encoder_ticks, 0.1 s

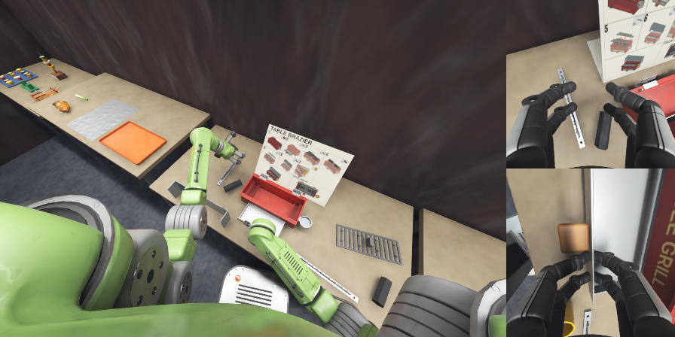R joints -51 -34 41 90 23 -111 106, 311 -5 22, 24 -7 -97, 91 -32 25, 0, tips 18 -6 145, 18 6 147, -18 6 146, -18 -6 145. L joints 12 -4 60 48 57 -97 69, 633 193 160, 44 -38 -82, -65 -76 1, 43, tips 19 30 146, 18 -29 147, -18 -29 147, -18 29 147. Torso joints 800. Base. Camera 104 14 817, 57 11 -81, 18 -98 0
1465,1660,2510,3076,2304,787,3249,0,18,-6,145,18,6,147,-18,6,146,-18,-6,145,2179,1997,2726,2595,2697,943,2830,43,19,30,146,18,-29,147,-18,-29,147,-18,29,147,800,0,0,2048

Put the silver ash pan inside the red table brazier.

1502,1674,2505,3070,2299,800,3207,0,18,27,121,18,-42,101,-18,-39,107,-18,34,115,2179,1997,2726,2595,2697,943,2830,43,19,30,146,18,-29,147,-18,-29,147,-18,29,147,800,0,0,2048
